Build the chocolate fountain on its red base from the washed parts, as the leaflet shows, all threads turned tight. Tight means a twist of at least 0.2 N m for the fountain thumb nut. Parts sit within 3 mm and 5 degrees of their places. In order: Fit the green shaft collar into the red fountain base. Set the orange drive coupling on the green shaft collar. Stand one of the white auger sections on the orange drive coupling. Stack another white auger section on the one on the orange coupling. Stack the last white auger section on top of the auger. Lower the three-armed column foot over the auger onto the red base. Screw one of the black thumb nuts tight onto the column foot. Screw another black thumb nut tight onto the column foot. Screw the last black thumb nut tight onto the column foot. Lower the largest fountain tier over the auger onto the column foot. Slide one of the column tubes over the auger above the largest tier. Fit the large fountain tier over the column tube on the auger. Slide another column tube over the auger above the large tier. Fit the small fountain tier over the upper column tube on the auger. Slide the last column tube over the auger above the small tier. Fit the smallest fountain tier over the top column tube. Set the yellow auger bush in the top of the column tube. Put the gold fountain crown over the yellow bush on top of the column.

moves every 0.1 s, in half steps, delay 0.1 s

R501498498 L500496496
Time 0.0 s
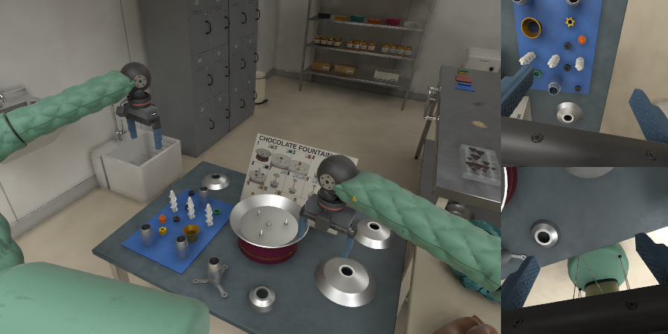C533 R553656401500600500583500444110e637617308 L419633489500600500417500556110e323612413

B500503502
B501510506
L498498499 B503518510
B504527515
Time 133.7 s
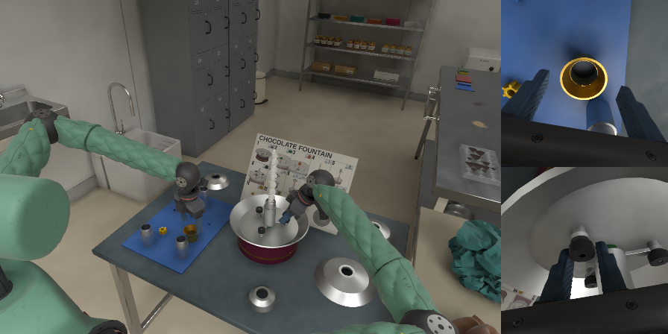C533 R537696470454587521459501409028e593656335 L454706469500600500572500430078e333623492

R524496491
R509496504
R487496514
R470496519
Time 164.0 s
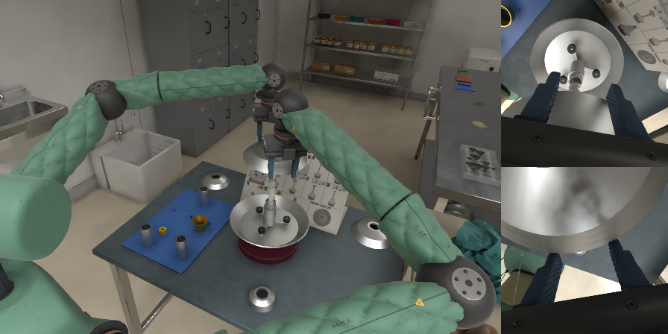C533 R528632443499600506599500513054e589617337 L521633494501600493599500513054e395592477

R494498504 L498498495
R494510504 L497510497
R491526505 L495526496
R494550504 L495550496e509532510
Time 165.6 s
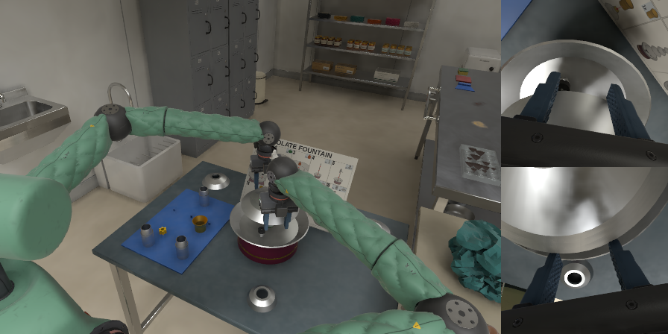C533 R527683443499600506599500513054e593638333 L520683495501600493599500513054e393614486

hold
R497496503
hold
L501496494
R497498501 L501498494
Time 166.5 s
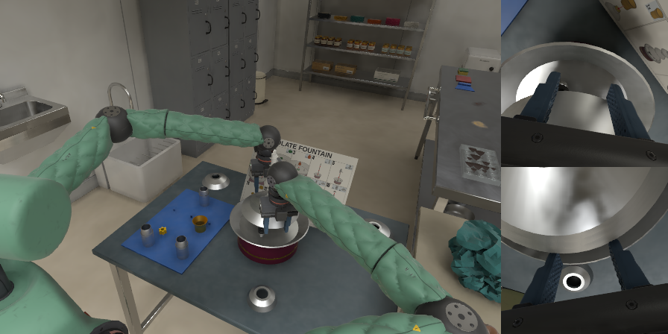C533 R527685443499600506599500513054e593639333 L520686495501600493599500513054e394616486

R497506503 L499506493
R497506503 L499506493
R497504503 L501504494
R497504503 L501504494
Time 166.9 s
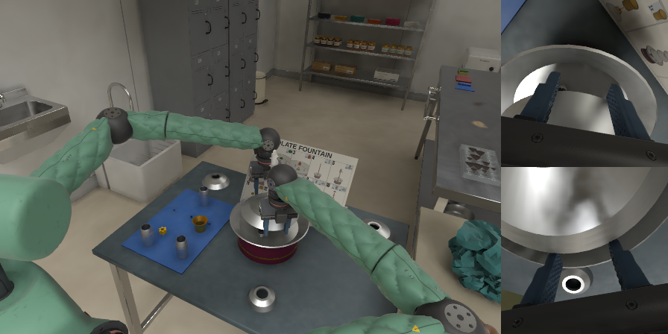C533 R527687443499600506599500514054e593640333 L520688495501600493599500513055e394617486

R495506502 L499506493
R495506502 L499506493
R497504503 L499506493
R497504501 L501504494
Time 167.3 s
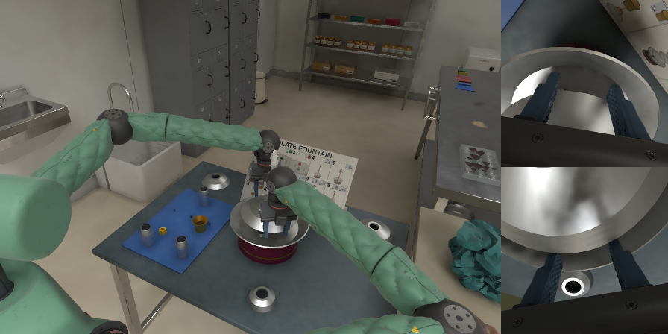C533 R527689443499600506599500514054e593641333 L520690495501600493599500513055e394618487

R497502501 L499502493
L499498493
hold
hold
R499498488 L498498510
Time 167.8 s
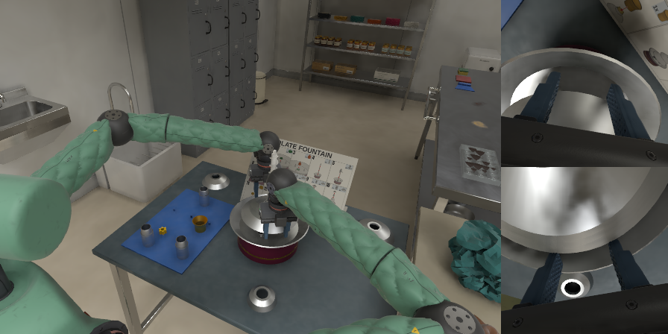C533 R527690443499600507599500514054e594642332 L520691495501600493599500513054e394619487

R502496475 L492496527500500500500e512512499
R514490467500504500500 L476484540509502500500e496494500
R528480466500508500500 L455470544519504502510e480478502
R550464465498514499500 L425460546531506503500e448458504
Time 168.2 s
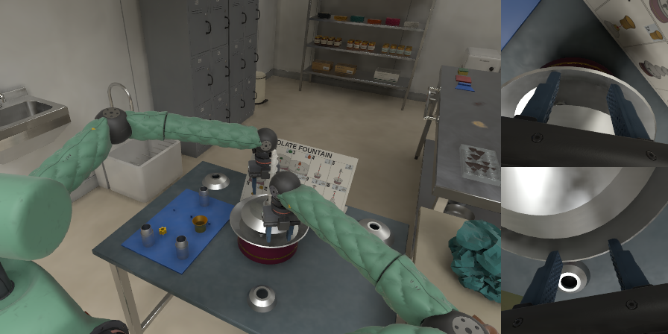C533 R530689438499600507599500512054e595642327 L517689501501600498599500512054e392617487

R572448464498520499500 L400452550545510502500e425438502
R586440463496526500500e505482443 L383458549556514503500e409434499
R593438467496530500500e503482449 L377472547560516502500e406442496
R595436472496532500500e501488459 L378492545560516502500e408456495
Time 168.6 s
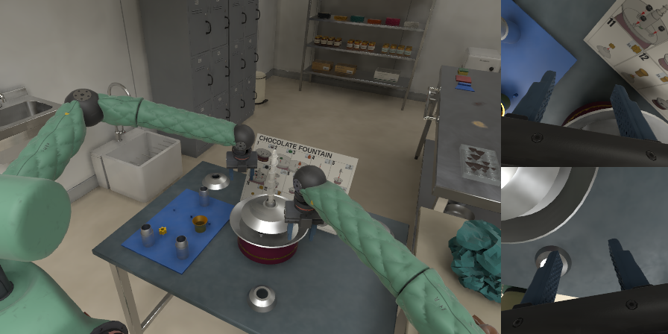C533 R549677429500600505600500492054e596637311 L492680513501592539600498501064e368599487

R599436473496534500500e499490467 L376512544561514500500e409474497
R589440480496530500500e500488480 L391528535555514498500e425498502
R583444486496526500500 L401542531549512497500e439516506
R565454491496518498500 L428546521537508496500
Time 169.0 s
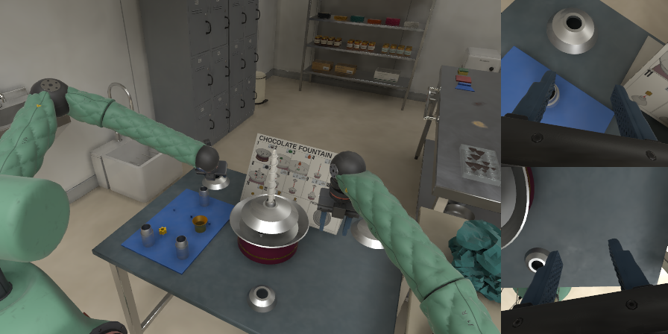C533 R570664425499600502595501469054e596634303 L467686521508568573599499490064e348596486

R553462495498512499500 L451546513525506498500e472552518
R537472495498508499500 L473536506516504498500e484560521
R518484495499504497500 L490524502e499550517
R506490496501502498500 L496512498e509534510
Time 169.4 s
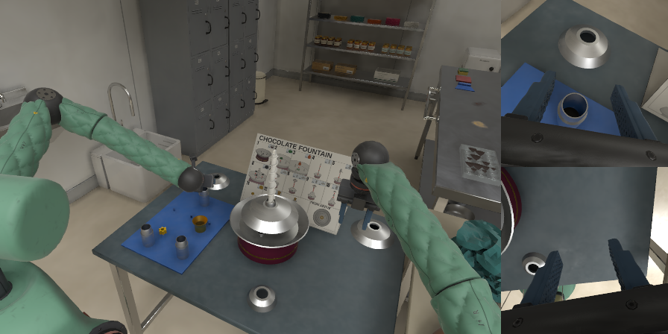C533 R579659424500600500593500463054e596633302 L461694523511558581599499487064e342603489

hold
hold
hold
hold
hold
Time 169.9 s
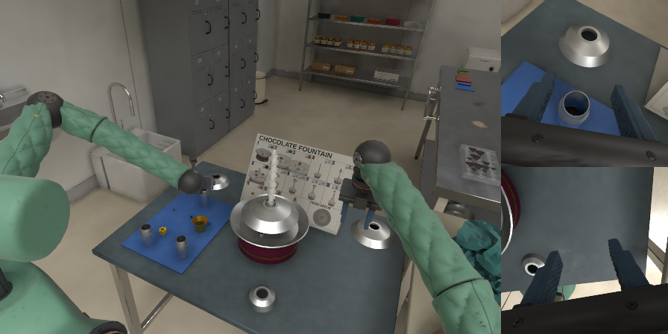C533 R579658423500600501593500463054e596633301 L461695523511558581599499487064e342606490

R496496500 L496498500
hold
hold
R496496498
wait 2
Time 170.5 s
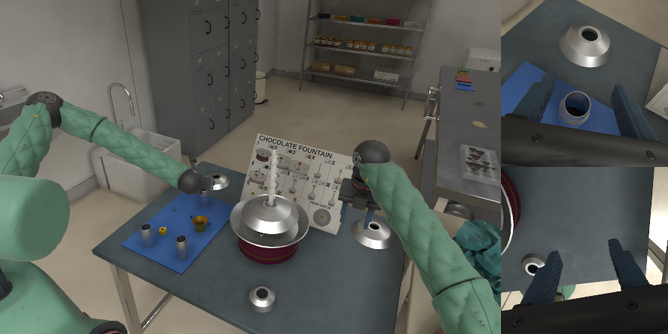C533 R579658424500600501593500463054e596633302 L460695523511558581599499487064e341606490

L495508498
L493522497
L495542498502498501500
L496556498
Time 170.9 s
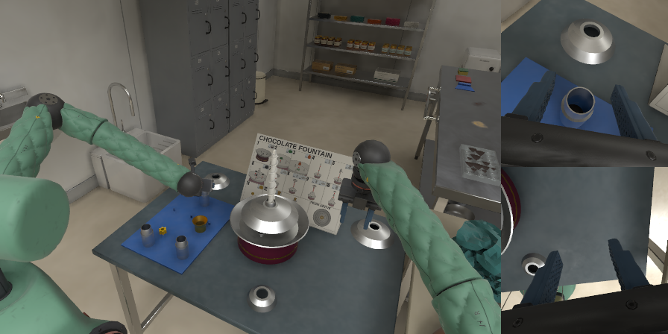C533 R579658423500600501593500463054e596633302 L460701523511557581599500487064e342610491

L498560499e527538512
L497550501
L498532499e511536509
L496518498e503536508
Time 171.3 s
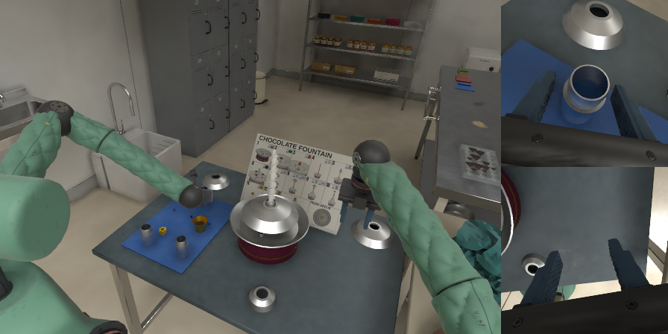C533 R579658424500600501593500463054e596633302 L460712523510557581599500488064e345617493

L496506498e499526506
hold
L498498499
L498498499500500500460
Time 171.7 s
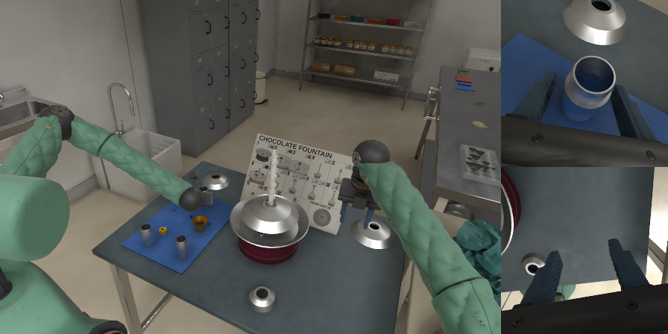C533 R579658424500600501593500463054e596633301 L460713523510557581599500488064e345619493

L498498499500500500460
L497496501500500500460
L497496501500500500460
L498498499500500500490
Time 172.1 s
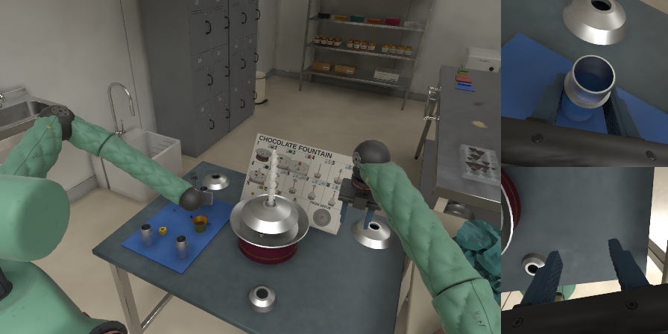C533 R579658424500600501593500463054e596633302 L460714523510557581599500488042e345619493

L498498499500500500490
L498496499500500500490
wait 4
L499482497
L500462496500502500500
L508432491500504500500
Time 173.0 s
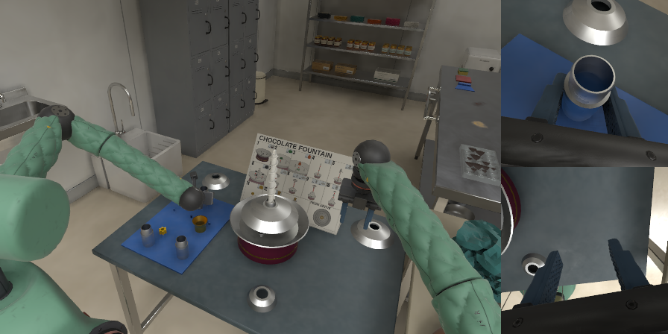C533 R579658424500600501593500463054e596633302 L460711523510557581599500487042e344617493

L519406482500506500500e500452489
L531388474500510500500e505438485
L541384466500512500500e512442483
L547382462500512500500e521444483
